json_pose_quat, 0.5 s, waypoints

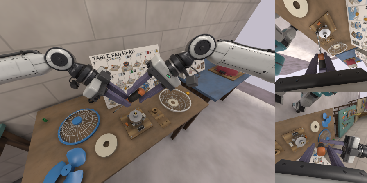R 420 -6 294, 0 69 -72, 0 72 69, 56. L 420 31 262, 0 -68 -74, 100 0 0, 26. Base. Camera 153 -3 566, 73 -3 -68, -4 -100 0
{"right": {"position": [0.420, -0.006, 0.294], "rotation": [0.002, 0.000, 0.927, 0.374], "gripper": 0.056}, "left": {"position": [0.420, 0.031, 0.262], "rotation": [0.257, 0.659, 0.658, -0.256], "gripper": 0.026}, "base": [0.000, 0.000, 0.000]}

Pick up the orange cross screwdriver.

{"right": {"position": [0.419, -0.006, 0.294], "rotation": [0.003, 0.003, 0.927, 0.374], "gripper": 0.000}, "left": {"gripper": 0.050}}
